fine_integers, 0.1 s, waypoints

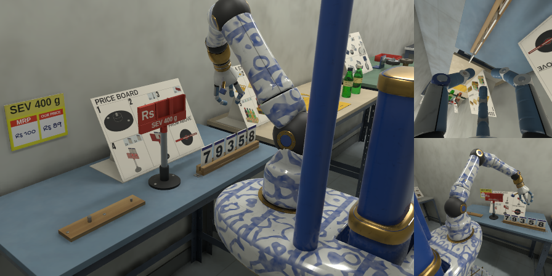R 513 -356 233, 6 -47 -88, 100 3 6, 36, tips 0 -26 147, 22 13 147, -23 13 146. Base. Camera -352 843 664, 59 -72 -37, -77 -64 2
51311,-35619,23343,19088,19343,-4228,3578,0,-2580,14655,2197,1312,14671,-2258,1346,14617,0,0,0

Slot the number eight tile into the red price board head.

50610,-45710,17290,19123,19308,-4477,3662,0,-2586,14620,2193,1308,14675,-2329,1278,14613,10,-2,-1
